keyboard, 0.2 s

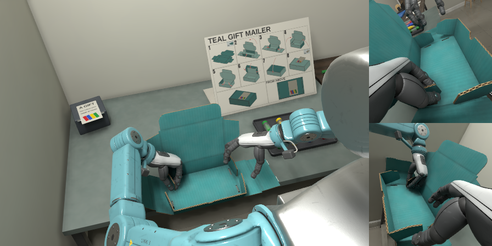R 110 726 606, -32 93 -19, -81 -17 56, 72, tips 15 3 124, 22 90 125, 4 90 125. L -93 799 604, 6 97 -24, -84 -8 -54, 0, tips 17 -38 125, 22 -51 125, 4 -51 123. Base. Camera 1666, -5 67 74, 100 7 0

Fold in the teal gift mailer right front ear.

R> a3 r4 w2 k5 e4 j5 x1
